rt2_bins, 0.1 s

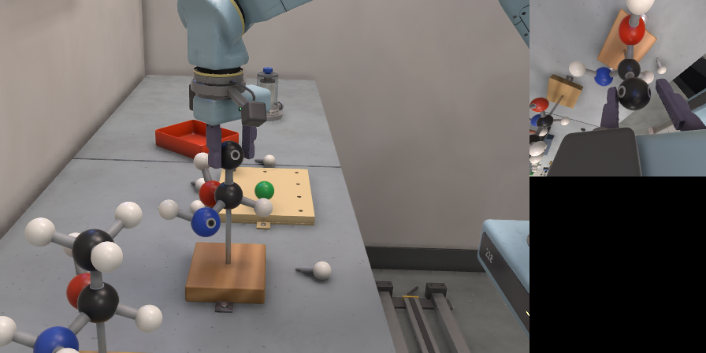R 618 64 196, 0 0 -100, -71 -70 0, 49. Base. Camera 554 819 475, 0 -93 -37, -100 -1 3

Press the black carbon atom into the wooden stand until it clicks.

0 128 128 128 128 128 128 83 128 128 128
